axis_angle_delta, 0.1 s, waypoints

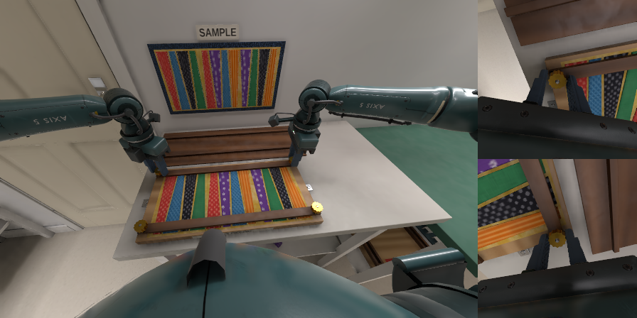R 451 -240 46, 0 0 -100, 99 -13 0, 27. L 465 188 45, 0 0 -100, -44 -90 0, 32. Base. Head -8 45. Camera 110 -12 415, 70 -10 -71, -14 -99 0

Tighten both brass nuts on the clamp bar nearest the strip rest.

right position: 0.0 0.0 0.1; rotation: 0.00 0.00 1.00 33.6; gripper: 3.3
left position: 0.0 0.1 0.1; rotation: 0.00 0.00 1.00 33.5; gripper: 3.3
base: 0.0 0.0 0.0
head: -0.1 -0.3
